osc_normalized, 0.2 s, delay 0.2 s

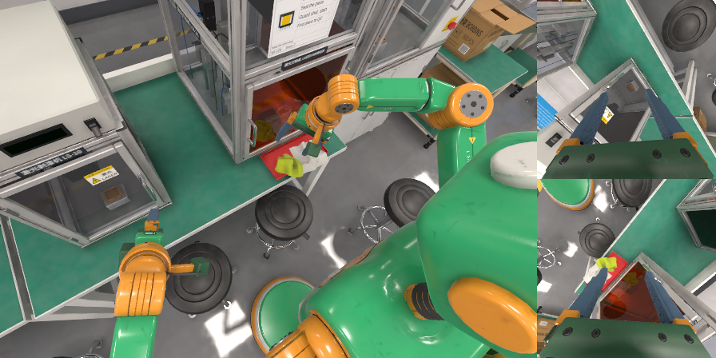R 432 -90 1114, 27 7 -96, 77 59 26, 68. L 399 291 1110, 61 -7 -79, -66 51 -56, 68. Camera 176 216 1663, 33 -32 -89, -54 -84 10

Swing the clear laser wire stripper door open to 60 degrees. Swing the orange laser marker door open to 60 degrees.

[0.123, 0.008, -0.104, 0.245, -0.035, -0.432, -0.55, 0.116, 0.010, -0.120, -0.426, -0.055, 0.320, -0.55]
